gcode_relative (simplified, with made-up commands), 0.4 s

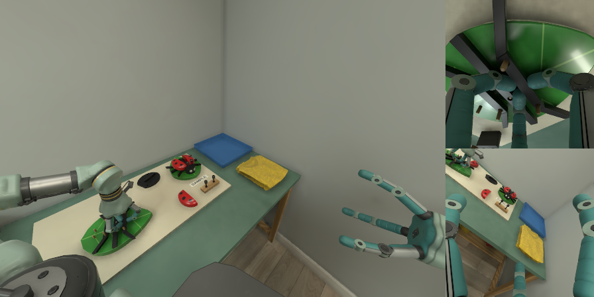R 426 -119 292, 23 97 -12, 96 -20 18, 142, tips 0 -82 147, 71 41 147, -71 41 147. L 219 539 36, -8 5 -100, 81 -58 -9, 14, tips 0 19 133, 11 -7 132, -10 -7 132. Base. Camera 102 43 583, 75 40 -53, 47 -88 0

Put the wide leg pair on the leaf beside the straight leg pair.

T2 G91 G1 X-1.2 Y0.3 Z20.8 A0.0 B0.0 C0.2 S22.0
T2 M100 (thumb) 0.0 7.0 0.6
T2 M100 (index) 4.5 -5.5 1.5
T2 M100 (middle) -5.3 -4.4 0.7
